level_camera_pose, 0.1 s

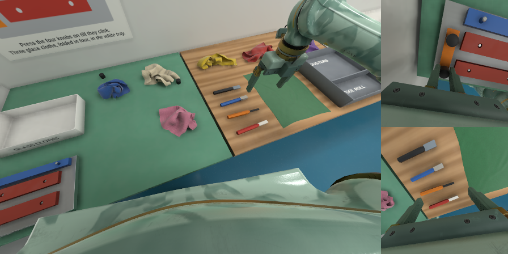R 273 341 350, 0 100 0, 99 0 17, 110. L -632 430 -90, 0 100 1, 94 -1 34, 23. Base. Head -10 62. Camera 1282, 0 88 47, 100 0 0
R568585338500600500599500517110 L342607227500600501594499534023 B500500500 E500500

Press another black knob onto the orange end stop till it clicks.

R568585337500600500599500517110 L342608227500600501594499534000
